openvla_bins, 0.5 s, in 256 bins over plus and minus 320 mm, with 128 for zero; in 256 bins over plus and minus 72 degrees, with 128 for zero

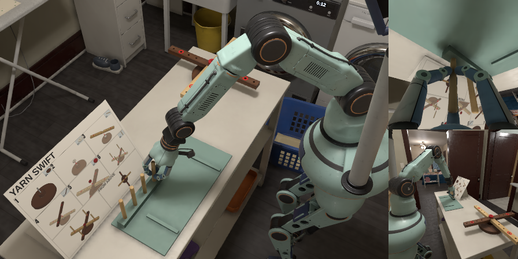R -134 145 1340, -37 66 66, -30 59 -75, 8, tips 0 -11 146, 10 6 146, -11 6 146. Base. Camera 1182, 0 -65 -76

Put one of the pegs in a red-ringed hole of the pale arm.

132 109 122 129 140 122 18 128 128 128 128 128 128 128 128 128 128 128 128
